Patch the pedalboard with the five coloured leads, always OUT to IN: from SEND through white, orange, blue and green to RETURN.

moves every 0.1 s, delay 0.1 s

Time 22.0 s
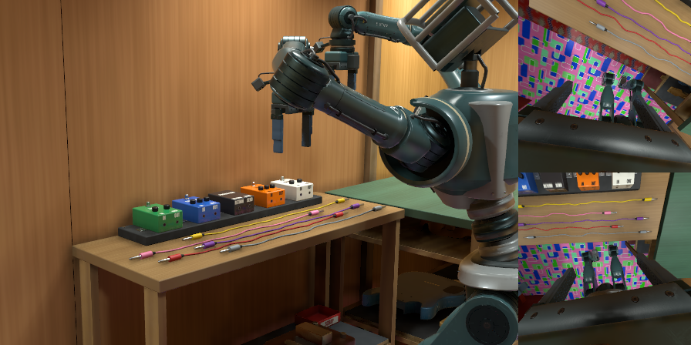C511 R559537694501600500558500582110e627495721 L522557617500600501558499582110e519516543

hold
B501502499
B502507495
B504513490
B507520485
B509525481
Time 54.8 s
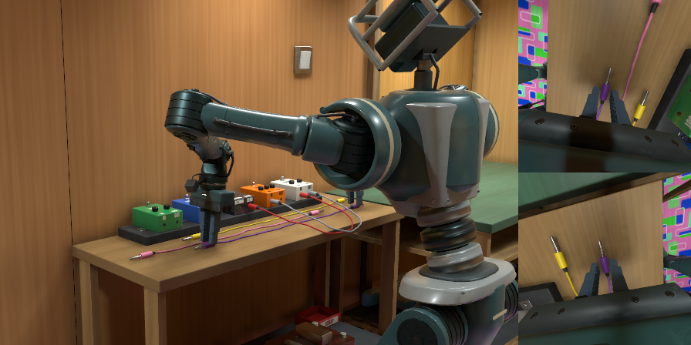C511 R578618736507599507570500429020e644538719 L473617634493600493430500571020e468534569

R500505500 L500505500e499505500
L500502500e500500501
Le500500500
hold
R500500500500500500480 L500500499500500500480
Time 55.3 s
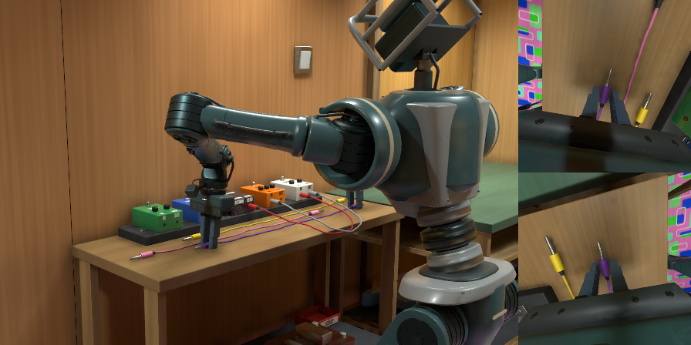C511 R578620736507599507570500429020e643539719 L473619634493600494430500571020e468535570

L500500500
hold
hold
hold
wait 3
R499495500 L500495500
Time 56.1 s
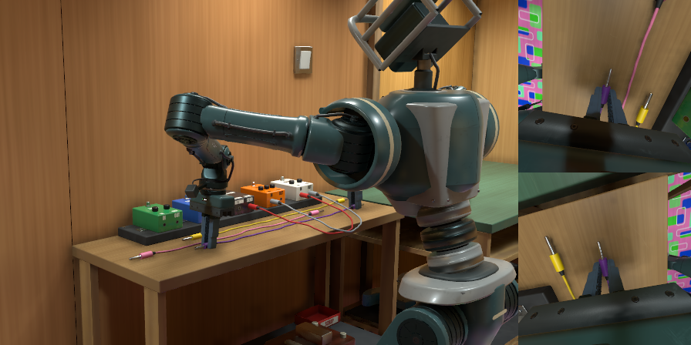C511 R578620736507599507570500429012e643539719 L473619634493600494430500571012e468536569

R499489499 L501489500
R499482497500497500500 L502482500500503500500
R500477495500493500500 L503477499501506500500
R500475493500489500500 L504475498502511500500
R500475491500486500500 L506475497502514500500
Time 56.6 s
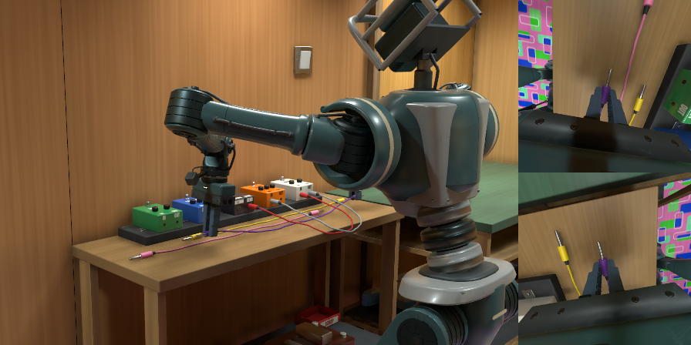C511 R578612735506599508575500434012e645537719 L474610634492600495435498576012e468533567

R500477489500484500500e508490496 L507477497502516500500
R498480486500483501500 L508479496502517500500e503490487
R496482482500482501500 L508482496503518500500
R494484480500483500500 L509484495503518500500
R493485479500483500500 L509486495503517499500
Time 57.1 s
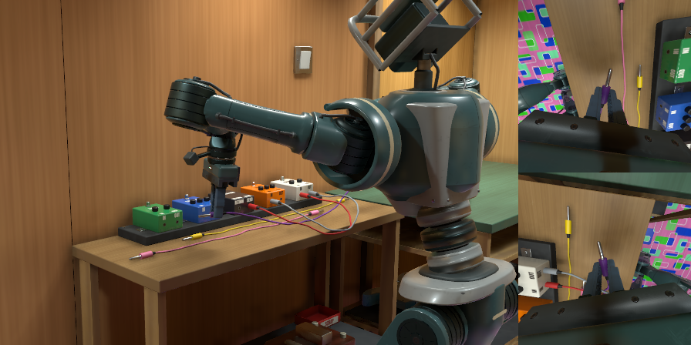C511 R577600727502600510592502461012e649533717 L478599632492600503463494593012e469528559

R492487479499482501500 L508486495503517499500
R489489481499482501500 L506489498503517500500
R486493485500483501500 L503493502503517500500
R481498489500483501500 L498498507502517500500
R477502492500483501500 L495501511502517500500
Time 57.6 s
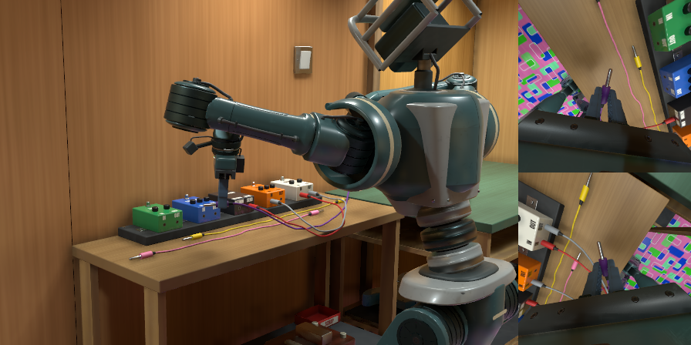C511 R570594717497600509600503494012e647530717 L481593631494599512496488599012e470528552

R474503494500483501500 L493504513503518500500
R474504495500483501500 L492505513503517499500
R474504495500482501500 L492505514503517500500
R475505496500482501500e477497501 L492505514503518500500e498503507
R476507498500483501500 L492507513503518500500e499502508
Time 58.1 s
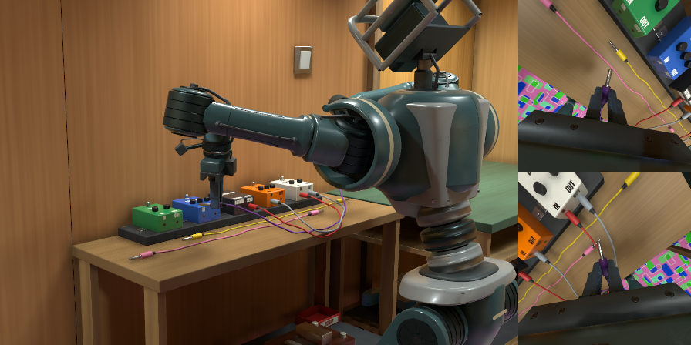C511 R556596714493599507596505528012e634529719 L478595638500598518528483594012e469531554

R478509501500483501500 L491509512503517500500
R481511503500482501500 L491510513503517500500
R483512503500483501500 L492511513503518500500
R483512504500484501500 L492511511503517500500
R485511504500485501500 L492510510503515500500
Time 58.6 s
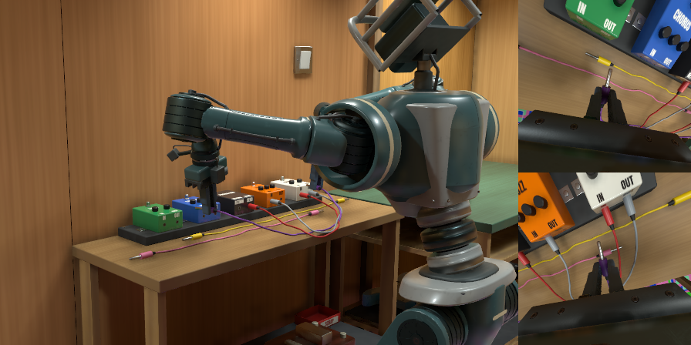C511 R545602715490599504581506558012e624531720 L473600645507597522558478578012e468534559

R489508502500489501500 L494508507502511500500
R493504502501493501500 L497505505501507500500
R497502501
R499501500500499500500
R500500500
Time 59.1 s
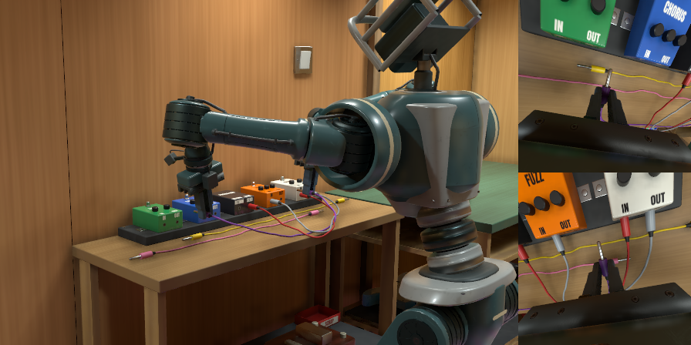C511 R540605716488599503571507570012e620534720 L471603648510597524569476568012e467537562

hold
L500500501
R497500498 L503501504
R494502495 L507503509500501500500
R489504492 L512505516
R484506490e481498497 L515507521
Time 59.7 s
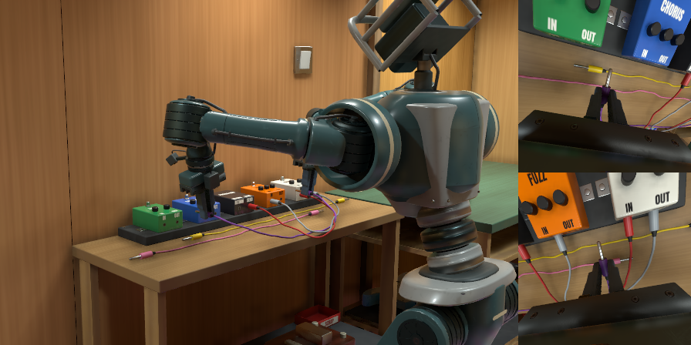C511 R539606715488599503572507570012e618534720 L472603650510597524569476568012e467537564

R484510492 L512510520
R485511495 L507511517
R488510499 L502510513
R490506503 L497506510
R492503505 L495503508
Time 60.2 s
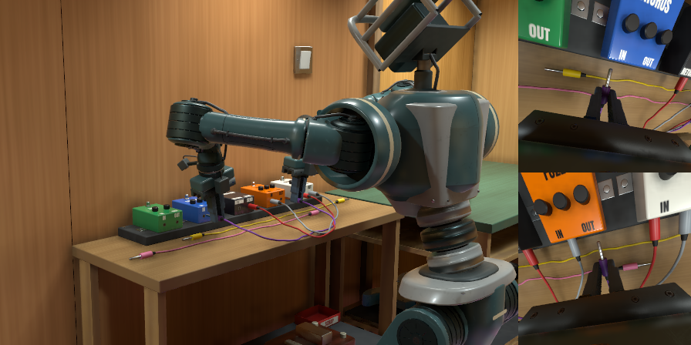C511 R531610712488599503571507570012e609535719 L477608660510597523569476568012e468539575

R493500506 L494501507
R495499505 L495500505
R497500503 L497499503
L498499501
R499499501
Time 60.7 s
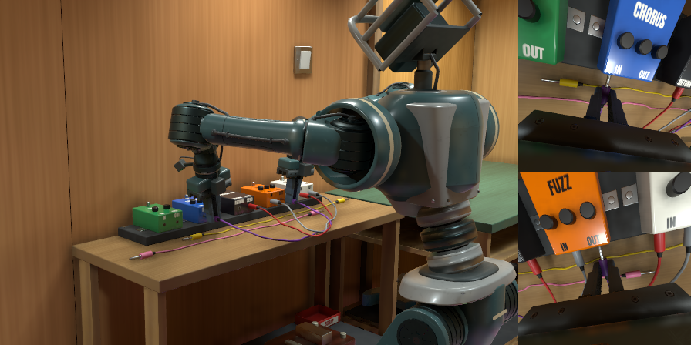C511 R528611715488599502571507570012e606536719 L475609663510597524569476568012e468540578

hold
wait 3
R498499502 L498500502
R496499504 L496500504
R494499506 L494500506
R492499508 L492500508
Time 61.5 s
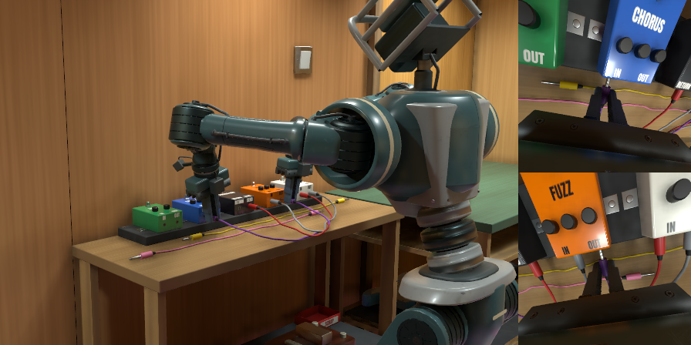C511 R527611716488599502571507570012e605537718 L474609664511597524569476568012e468541579

R491499510 L491500509e502498508
R490499510 L490500510
R488499512 L488500512
R489499511 L488500512
R491499509 L491500509
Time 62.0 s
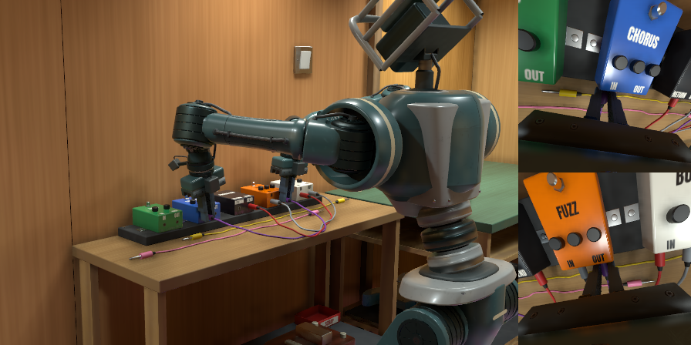C511 R523611719490599501571506570012e601538717 L470609668511597523569476568012e469541583

R490499510
R491499509
R493499507 L493500507
R496499504 L496500504
R499499501 L499500501
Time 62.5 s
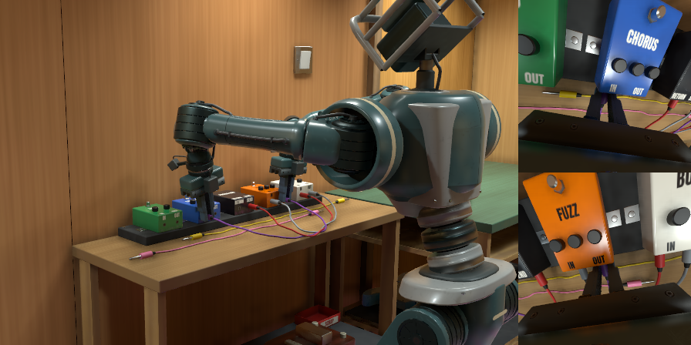C511 R523611719490600501571506570012e601539717 L470609668512597522570476568012e470541584

R501499499 L501499499
R502499498 L502499498
R503499498 L502499497501500501500
hold
hold
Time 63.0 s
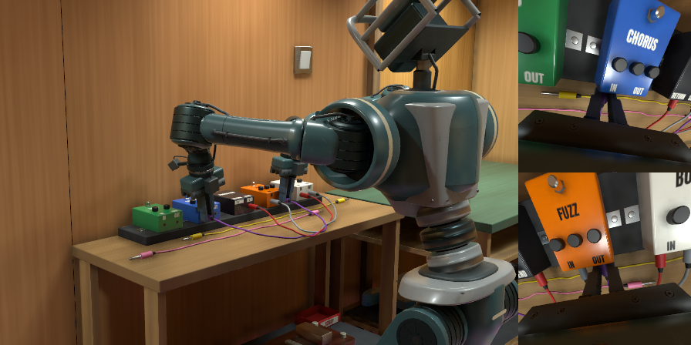C511 R523612719488599502571507570012e603538718 L470610668510596524569476568012e469541581

R501499499 L501499499 B500500500
hold
hold
hold
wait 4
R500499500500500500510 L500499500500500500510
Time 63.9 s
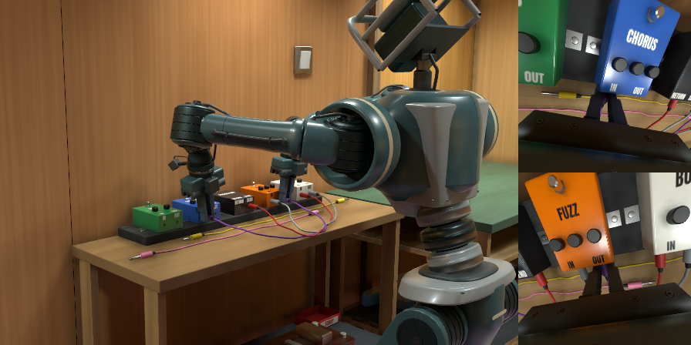C511 R523612719488599503572507570012e603538718 L470610668510597524570476568012e469541582

R500499500500500500508 L500499500500500500508
hold
hold
R501501500 L500501499
R502498499 L501498497
R504492497 L501493495
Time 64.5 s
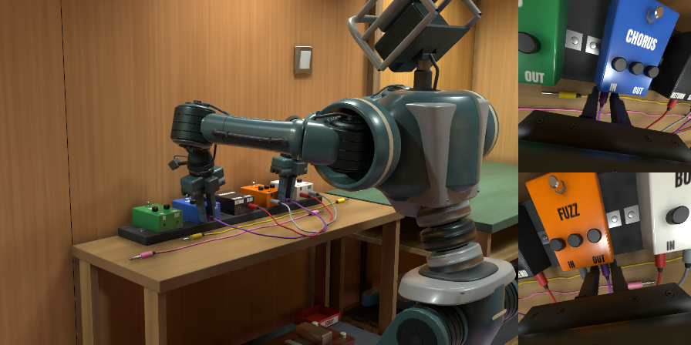C511 R524611719488599503572507570020e603538718 L470609668510597524570476568020e469541582

R505486497500503500500 L499487492499497500500
R506482498500507499500 L496483488499494500500
R507482499500511499500 L492482484499490500500
R507483499500514499500 L489484481498486500500
R507487499500516499500 L488487480497484500500
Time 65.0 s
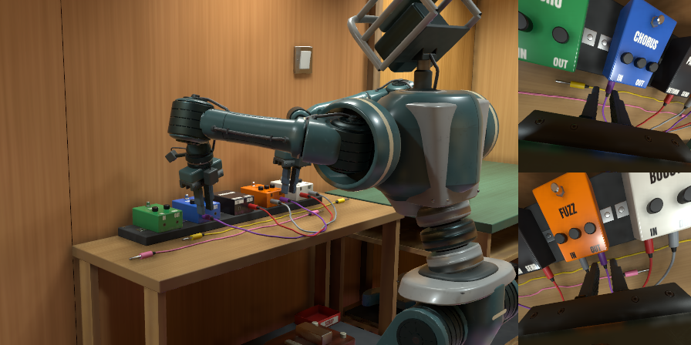C511 R526604718489599504578506562020e606534718 L469602662508597524563477574020e468537576

R507489500500517499500 L488489480496483500500
R508493500500518499500 L487492479497482500500
R508496499500518499500 L487496479497483500500
R508498499499518499500 L487499479497483500500e501494487
R508499500499518500500 L488500479497483500500
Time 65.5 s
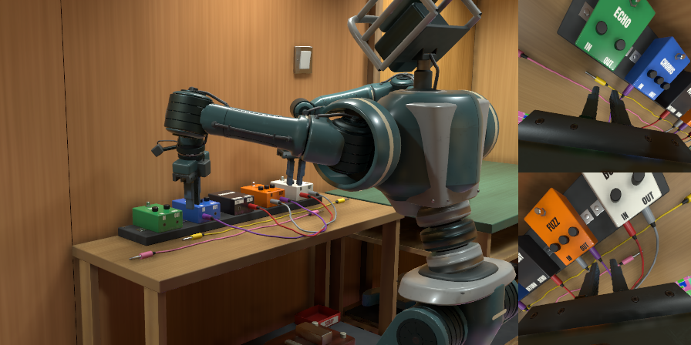C511 R531599717493599507594504533020e608530718 L462597651501598519536481592020e468533566

R508500500500517499500e503494499 L488500479497483500500
R508500499500517499500e501494499 L487500478496483500500
R507500498500517499500e501495499 L488500479497483500500
R508500500500518499500 L488500479497483500500
R508500500500518499500 L488500479497483500500
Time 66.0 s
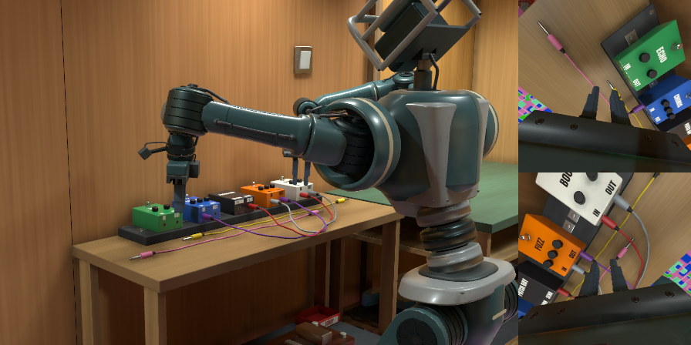C511 R535598717497600509600503500020e610527718 L455597639496599513503487599020e468531559

R508500499500518499500 L487499478497483500500
R508500499500517499500 L488500478497483500500
R508500499500517499500 L488500479496483500500
R508501499500518499500 L488500479496483500500
R508501499499518499500 L488501478497483501500
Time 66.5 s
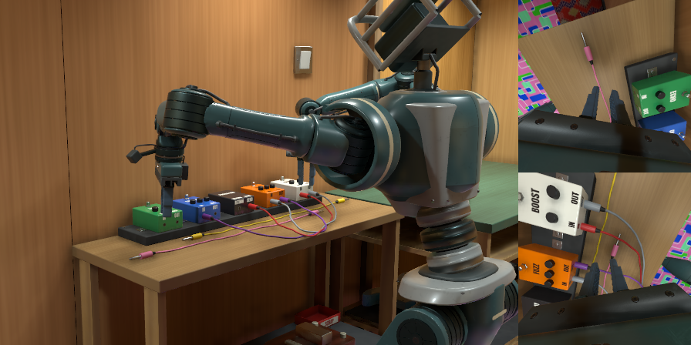C511 R539598716502600509594501466020e611526718 L448597627493600505471493595020e469532553

R508504499499517500500 L489504478497483501500
R508509499500517500500 L489509478497483500500e501500494
R507515499500517499500 L489514479497484500500
R506518499500516499500 L490518481497485500500
R505517499500513499500 L492517484498488500500
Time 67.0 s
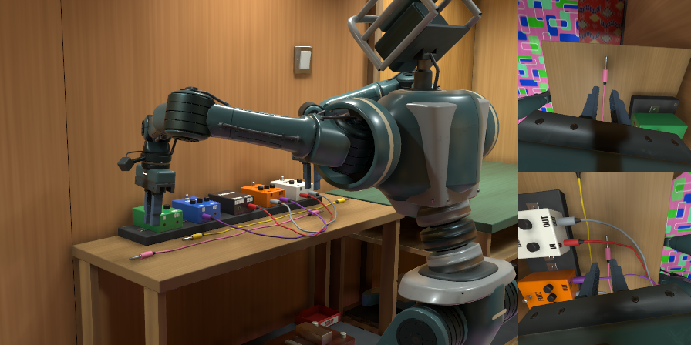C511 R544602716506600507577500437020e612527718 L441601615493600497442498581020e470533548

R504512499500509500500 L494511490499492500500
R502506500500505500500 L497506494499495500500
hold
R500501500 L500501500
hold
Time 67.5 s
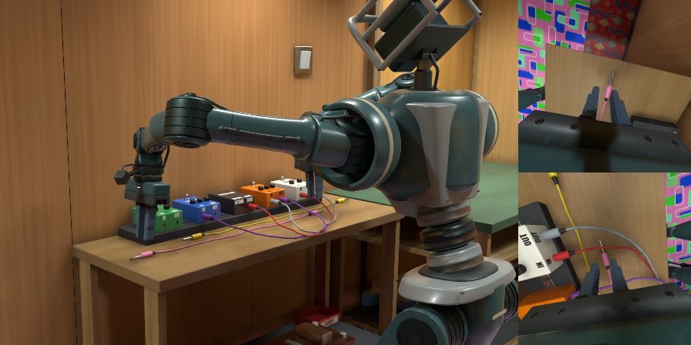C511 R546608715508600506567499425020e612529719 L439607610494600493430500572020e470535547

hold
R498501498500499500500 L500501502
R496504496 L500504505500501501500
R493508494500498500500e491500498 L500507508
R492512492501498501500 L500511510
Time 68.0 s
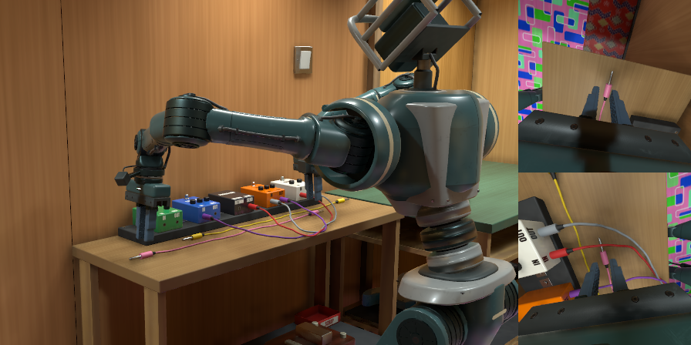C511 R544609714508599506568499426020e611530718 L439608612493600493431500572020e469535548

R495515496501498501500 L500513508
R502517502 L500513504
R506516506 L500513501
R506514506 L500513500
R504511504 L500512500
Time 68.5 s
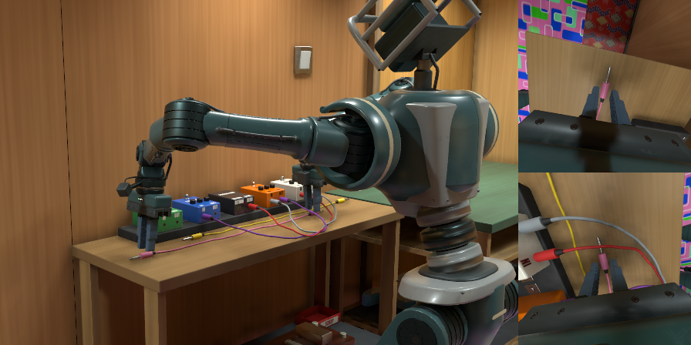C511 R544618714507599507569500428020e608533719 L438615614493599493431500572020e468537552

R502507502 L500510500
R500503501 L500506500
L500503499
hold
L500500500
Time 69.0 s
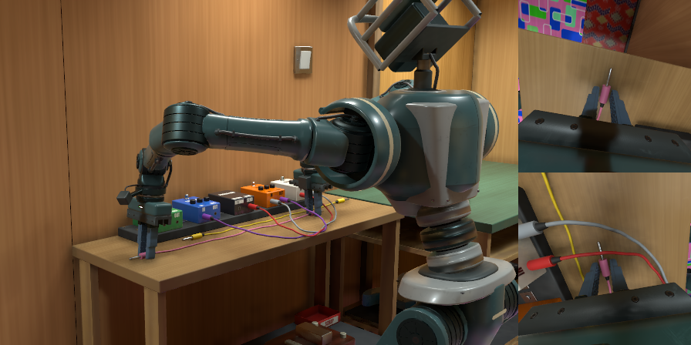C511 R545620715507599507569500428020e609535719 L438619614493600493431500572020e468539553

R500500500500500500480 L500500500500500500480
hold
hold
hold
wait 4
R497498496 L500496501
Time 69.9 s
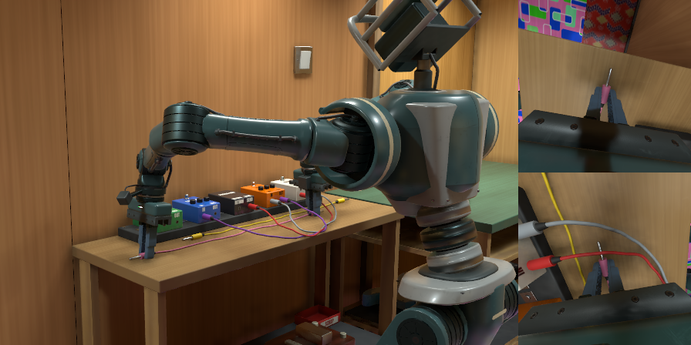C511 R545620715507599507569500428012e609535719 L438619614493600493431500572012e468539553

R493495492 L501492501500501500500
R490490488500498500500 L503485500500502500500
R489484485500495501500 L504480500501504500500
R493478484500491502500 L507477498501509500500
R498474485500487503500 L511476496502513500500
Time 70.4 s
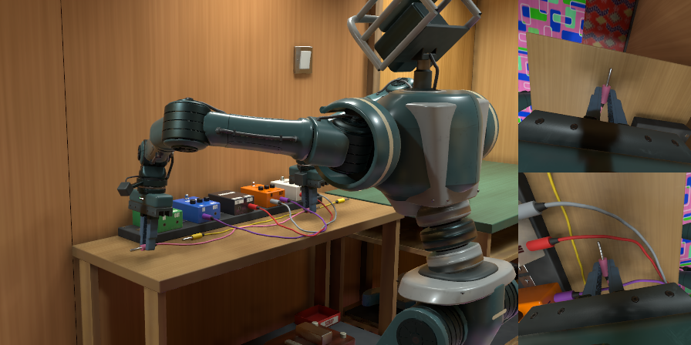C511 R541616710506600508572501431012e606532718 L439613614492600494434499575012e468537551

R501473484500484503500e510484498 L513477494502515500500e505492482
R501474481499483503500 L514478493502517500500
R498478477499483503500 L515481491502518499500
R496482473500482504500 L516484491502518499500
R494485470500482504500 L516486490502517499500
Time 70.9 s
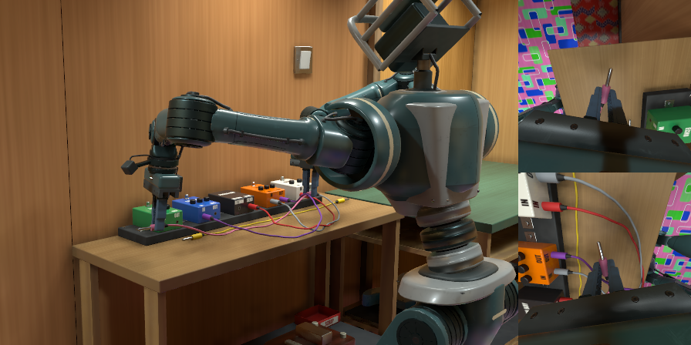C511 R540602700498600508589506455012e610525717 L447600611491600501459495591012e472534539

R493487469500482503500 L516486490503517500500
R491488469500482503500 L516488491503517500500
R489489471499482504500 L514490494502517499500
R483493476499483504500e486496494 L508493501502518499500
R477498481500483504500 L503498507502518499500
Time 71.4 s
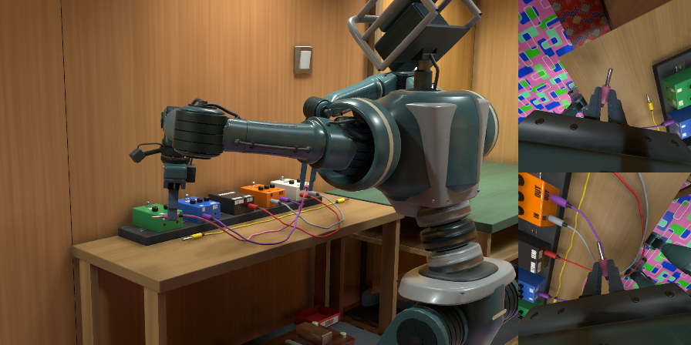C511 R535595683488599505598513488012e606522715 L456593606493599509492491599012e476537528

R471502485500482504500 L498502512502517499500
R468504488500482504500 L496504516502517500500
R467504489500482504500 L495505518503518500500
R467504489500483504500 L494505517503518500500e495494513
R468506491500482504500 L494506517503518500500
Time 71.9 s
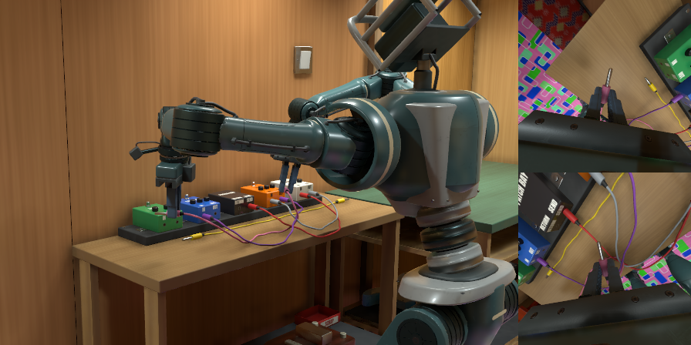C511 R519595675480598500596519522012e594525711 L455594613497599515525486596012e474537532

R470509494500482504500 L493508517503517500500
R472511496500483504500 L493510516502517500500
R474513498500483504500 L492512515502518500500
R477513500500483504500 L491512514503517500500
R480512500500485504500 L492511513502515500500
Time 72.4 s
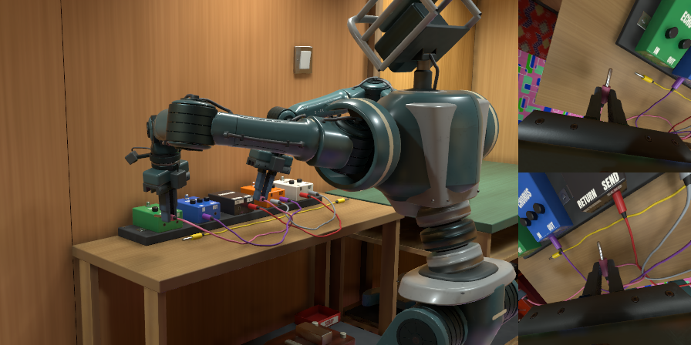C511 R503601672475596492581526552012e583534708 L451599622503598519556482581012e471536541

R485509500500489503500 L494508510502511500500
R490506500500492502500 L497506507501507500500
R496503500
L499500500500501500500
L500500500
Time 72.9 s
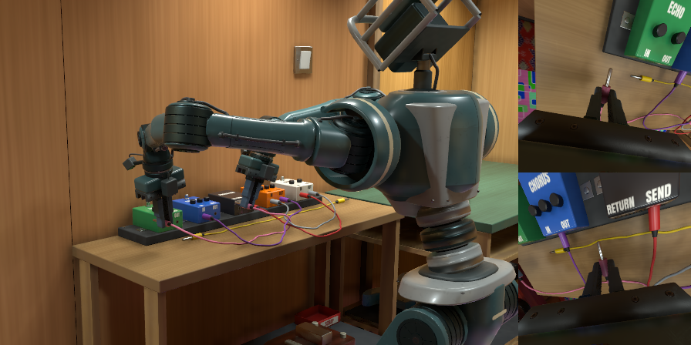C511 R496605672473595486568529567012e580540706 L448603627507597521570480569012e469537546

R500500501
L500500500
hold
hold
R497500498 L502501503
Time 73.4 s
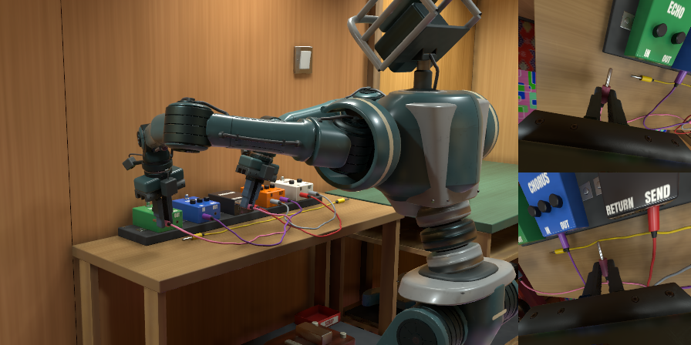C511 R496605673472595487569529567012e580540706 L448603627507597521570480569012e469537546

R493501495 L506502507
R487504490 L510504514
R481507487501500501500 L514506520
R480509489 L513509520500500501500e497497517
R483511494 L508511517
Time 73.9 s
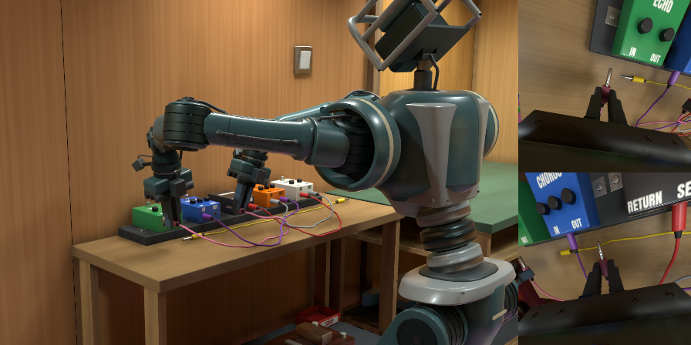C511 R489608668472595487568529567012e574541702 L453605633507598521570480569012e468537550

R486510498 L503510514
R489507502 L498508511
R492504505 L495504509501500500500
R493501506 L494501507
R494500505 L495500505
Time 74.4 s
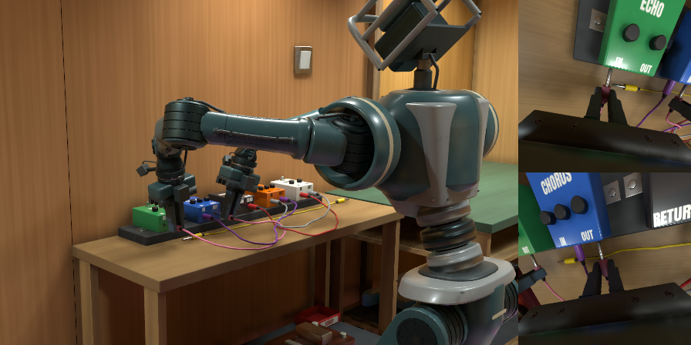C511 R483612669472595487568529567012e569545697 L453609640507597522570480569012e467537558

R496500503 L496500503
R498500502 L498499503
L499499501
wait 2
R498499501 L498499502
R496499504 L496499504
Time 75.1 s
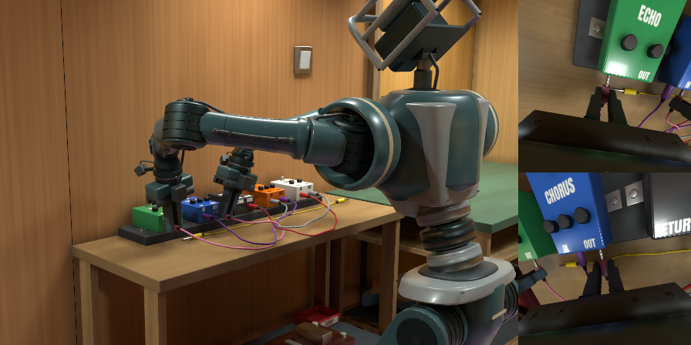C511 R481612670472595487568529567012e568546696 L452609641507597521570480569012e467538560

R494500506 L494499507
R492500508 L492499508
R490500510 L491499510
R489500510 L490499511
R488500512 L487499513
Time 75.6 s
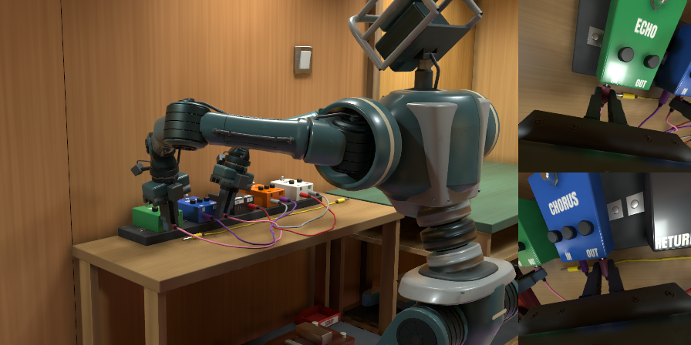C511 R479612673473595487568529567012e566547694 L450609644507598521570480569012e467539564

R488500511 L487499514
R490500509 L490499511
R490500510 L490499510
R491500509 L491499509
R492500507 L493499508
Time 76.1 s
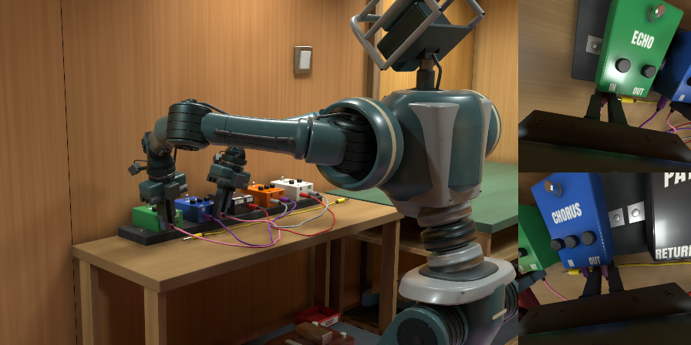C511 R477612674474596486569528567012e564549691 L448609645508598519570481569012e467539567

R495500504 L496499505
R498500501 L499499502
R500500499 L501499500
R502500498 L502498499
L502498499
